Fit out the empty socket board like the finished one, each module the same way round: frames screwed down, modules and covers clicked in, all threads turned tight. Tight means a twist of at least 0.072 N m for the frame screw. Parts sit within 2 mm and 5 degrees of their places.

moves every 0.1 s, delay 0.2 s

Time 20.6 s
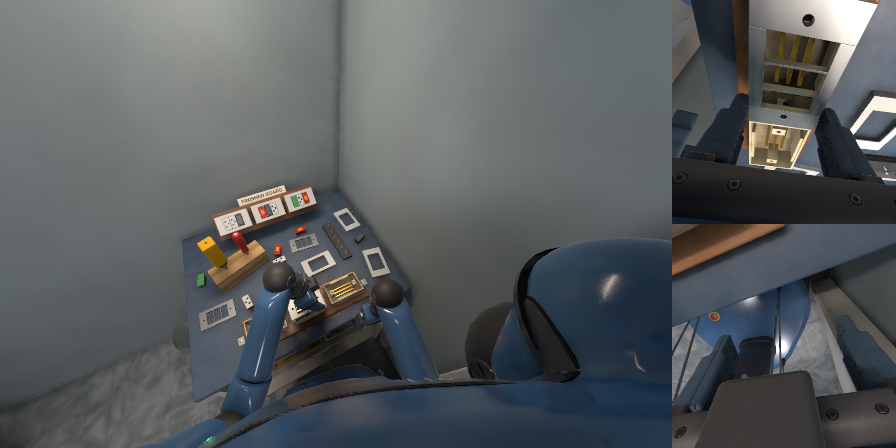C551 R530690302500600500596500528094e558649229 L484677317531594515458499591063e446653237

hold
L501502500
L501504501
L501505501
L500504500
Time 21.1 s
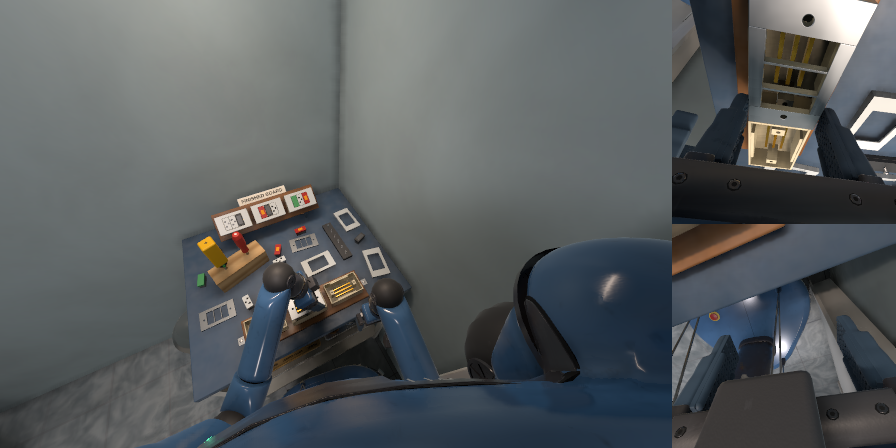C551 R530690302500600500596500528094e558649229 L484678317531594515458499591063e446653237

L500504499
L500504500
L500503500
L500503500
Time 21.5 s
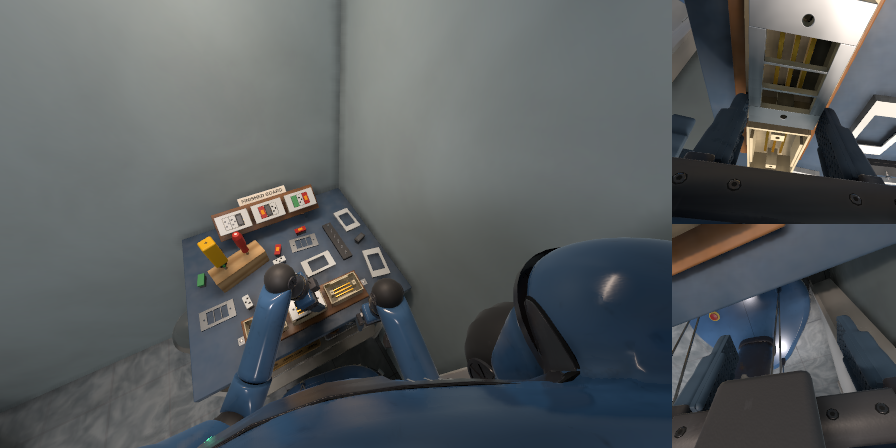C551 R530690302500600500596500528094e558649229 L484679317531594515458499591063e446653237

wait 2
L500501500
L500500500
hold
L500501500
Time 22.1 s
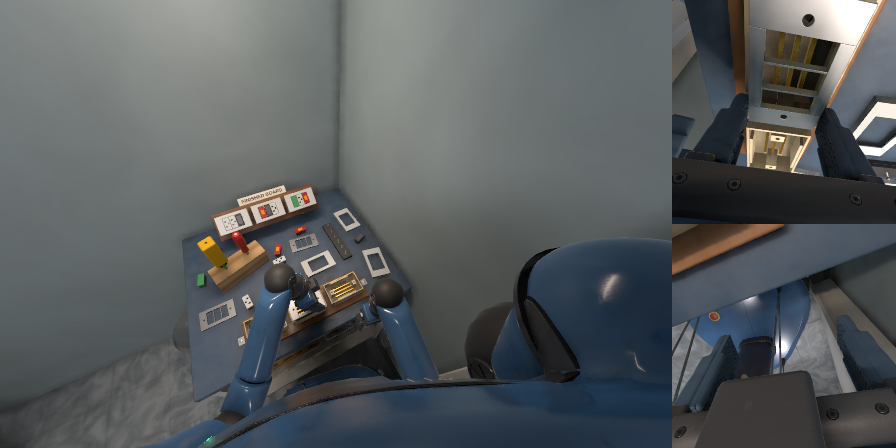C551 R530690302500600500596500528094e558649229 L484679317531594515458500591063e446653237

L500502500
L500503500
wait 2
L500501500
L500500500
hold
L500501500
L500502500
L500503500
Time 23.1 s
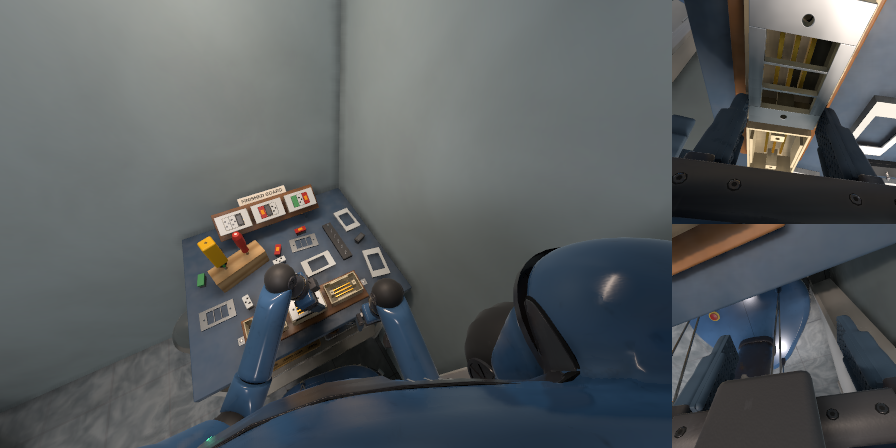C551 R530689302500600500596500528094e558649229 L484679317531594515458499591063e446653237

hold
hold
L500501500
L500500500
hold
L500501500
L500502500
L500503500
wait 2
L500501500
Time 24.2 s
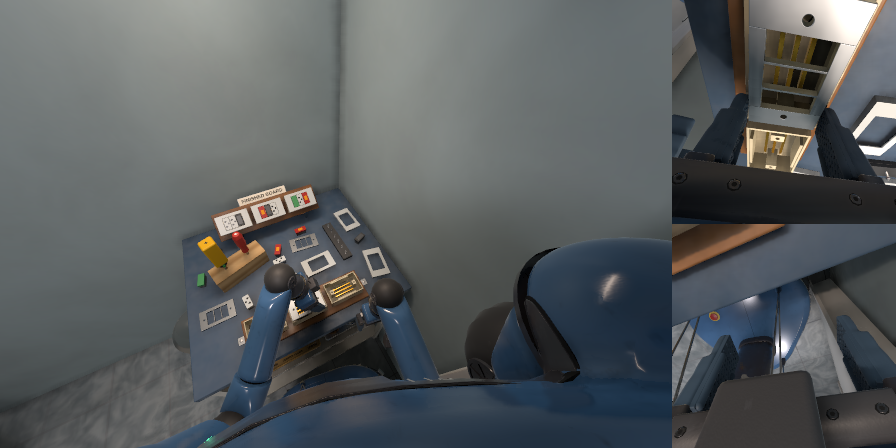C551 R530690302500600500596500528094e558649229 L484679317531594515458500591063e446653237

L500500500
hold
L500501500
L500502500
L500503500
hold
hold
L500502500
L500500500500500500510
L500500500500500500509
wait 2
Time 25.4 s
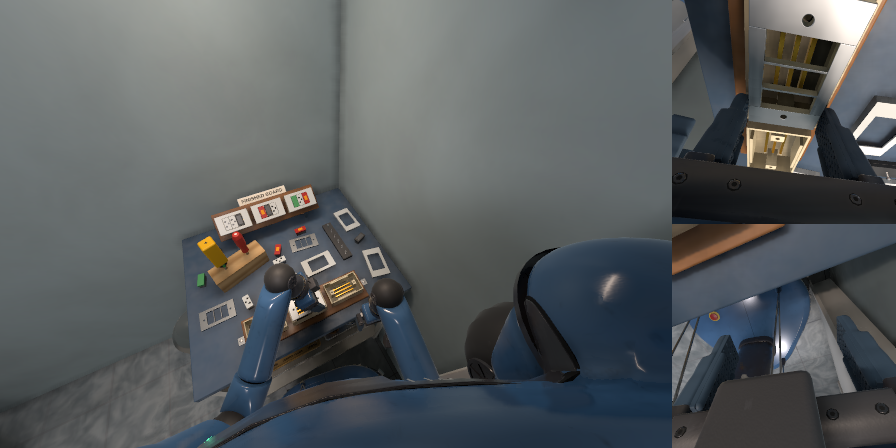C551 R530690302500600500596500528094e558649229 L484679317531594514458500591063e446653237

hold
hold
hold
hold
